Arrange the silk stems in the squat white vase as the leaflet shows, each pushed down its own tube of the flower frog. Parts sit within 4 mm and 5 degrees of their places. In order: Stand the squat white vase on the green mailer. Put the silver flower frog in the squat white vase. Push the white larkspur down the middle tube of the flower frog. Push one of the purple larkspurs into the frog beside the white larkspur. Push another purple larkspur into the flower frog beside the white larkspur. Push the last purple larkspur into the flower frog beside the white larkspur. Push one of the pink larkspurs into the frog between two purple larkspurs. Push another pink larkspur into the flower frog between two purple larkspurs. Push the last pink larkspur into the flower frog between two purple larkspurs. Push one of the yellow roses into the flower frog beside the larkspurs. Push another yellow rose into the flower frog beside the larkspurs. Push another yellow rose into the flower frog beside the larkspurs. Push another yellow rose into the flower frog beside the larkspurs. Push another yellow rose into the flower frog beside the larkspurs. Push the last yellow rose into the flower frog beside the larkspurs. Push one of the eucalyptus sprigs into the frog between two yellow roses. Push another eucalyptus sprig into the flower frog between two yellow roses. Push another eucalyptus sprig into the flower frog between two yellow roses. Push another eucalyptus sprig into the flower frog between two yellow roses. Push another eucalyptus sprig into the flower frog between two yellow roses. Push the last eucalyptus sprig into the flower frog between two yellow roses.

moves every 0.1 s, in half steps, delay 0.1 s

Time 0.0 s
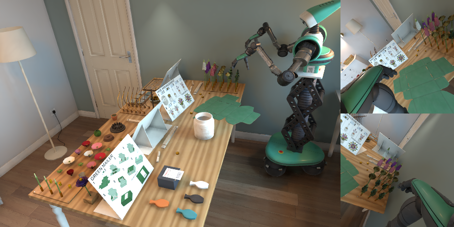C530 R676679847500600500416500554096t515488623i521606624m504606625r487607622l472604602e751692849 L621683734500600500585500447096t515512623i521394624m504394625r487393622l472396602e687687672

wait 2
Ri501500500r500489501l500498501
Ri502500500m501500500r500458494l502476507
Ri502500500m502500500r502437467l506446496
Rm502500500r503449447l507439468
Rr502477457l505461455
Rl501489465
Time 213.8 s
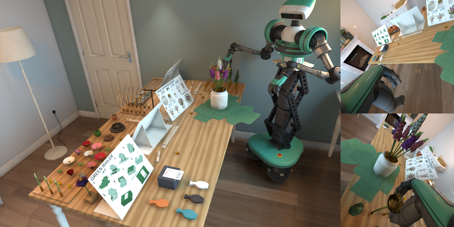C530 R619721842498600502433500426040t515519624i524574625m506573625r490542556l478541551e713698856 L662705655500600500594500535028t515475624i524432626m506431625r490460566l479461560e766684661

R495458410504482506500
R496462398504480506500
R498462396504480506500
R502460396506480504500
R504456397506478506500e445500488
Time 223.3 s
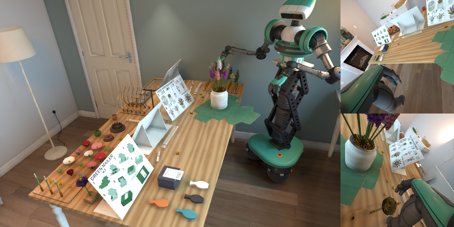C530 R601731852500600501412501453064t515508624i524586625m506586625r490540566l479539559e703697856 L662705655500600500594500535028t515475624i524432626m506431625r490460566l479461560e766684661

R500542500
R500530500t500506500i500494500m500495500
R500514500t500504500i500495500m500495500
Rt500504500i500495500m500495500
Ri500495500m500495500
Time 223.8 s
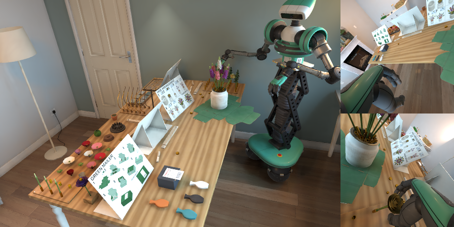C530 R601738852500600501412501453049t515515624i524578625m506580625r490540566l479539559e703698855 L662705655500600500594500535028t515475624i524432626m506431625r490460566l479461560e766684661

Rt500504500i500496500m500495500
Rt500499500i499500500m500495500
Rt500501500i499500500m500499500
Rt500508499i499497500m500497499r500500499l500500499
Rt501517498i499493499m500494498r500500497l500500497
R500490500t501519496i499491498m500492497
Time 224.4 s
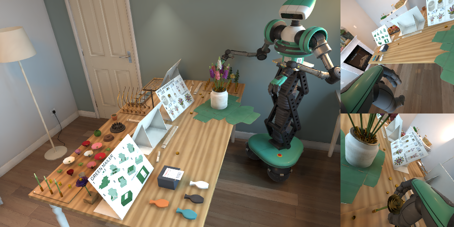C530 R601738852500600501412501453042t515517624i523574625m506575626r490540565l479539559e703698855 L662705655500600500594500535028t515475624i524432626m506431625r490460566l479461560e766684661

R500474500r500500497
R500458500t501518496i499490498m499490497r500500497l501501498
R500446500t501518497l501501498
R500448500r500500497l500501498
R500458500r500500497l500500498
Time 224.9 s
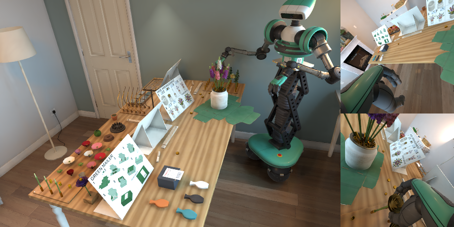C530 R601729852500600501412501453040t515519624i523573625m506574625r490540561l479540555e702697858 L662705655500600500594500535028t515475624i524432626m506431625r490460566l479461560e766684661

R500474500
Rr500501497l500501498
hold
hold
R498482496496500500500
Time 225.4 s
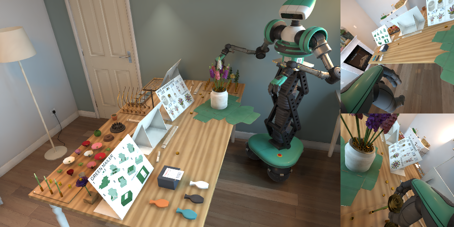C530 R601724852500600501412501453040t515519624i523573625m506574625r490541557l478541552e702696858 L662705655500600500594500535028t515475624i524432626m506431625r490460566l479461560e766684661

R493466488492500501500r499501499l500501499
R482452471488500499500
R470448452484500497500
R463448437480498498500
R461448429480498499500
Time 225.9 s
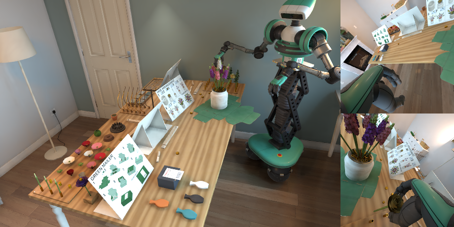C530 R597715846501600492412498453040t515519624i523573625m506574625r490542556l478542551e696695858 L662705655500600500594500535028t515475624i524432626m506431625r490460566l479461560e766684661

R460446425478498500500
R462446425478498498500t500518496m501491498r500501500
R462446427478498498500
R465444428478498498500e447494466
R467452432480500498500
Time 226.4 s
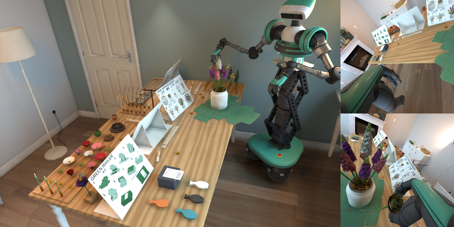C530 R586699823504596471412490453040t515519624i523573625m507574625r490542556l478542551e678692850 L662705655500600500594500535028t515475624i524432626m506431625r490460566l479461560e766684661

R471464436482500499500
R480488445486498499500
R487508457488498499500
R494518472
R501522484
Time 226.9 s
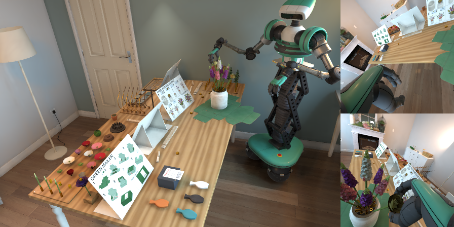C530 R581694809507591459412485454040t514519624i523573625m507574625r490543556l478542551e672692844 L662705655500600500594500535028t515475624i524432626m506431625r490460566l479461560e766685661

R503520492498502500500
R502514494
R500508496
hold
hold
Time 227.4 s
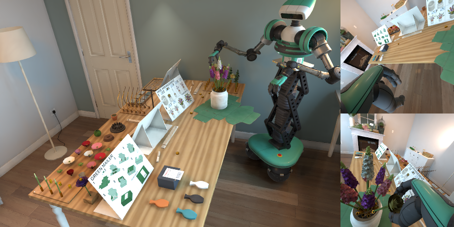C530 R581699806506590457412484455040t514519624i523573625m507574625r490543556l478542551e674694843 L662705655500600500594500535028t515475624i524432626m506431625r490460566l479461560e766685661

hold
R500502502
R498506500
R498508498t502518497
R498508498
R500510498
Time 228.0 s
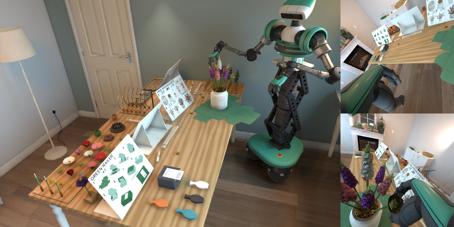C530 R581700806506590457412484455040t515519624i523573625m507574625r490543556l478542551e674694842 L662705655500600500594500535028t515475624i524432626m506431625r490460566l479461560e766685661

R500510496
R500508496
R502506496
R502506496
R500506496
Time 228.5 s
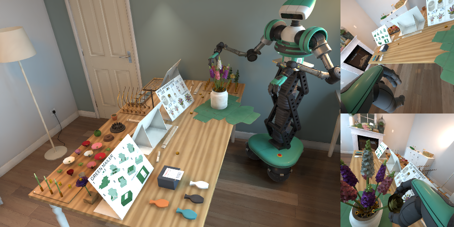C530 R581703805506590457412485455040t515519624i523573625m507574625r490543556l478542551e675695842 L662705655500600500594500535028t515475624i524432626m506431625r490460566l479461560e766685661

R500508496
R502508496
R502508494
R502510494
R502510496
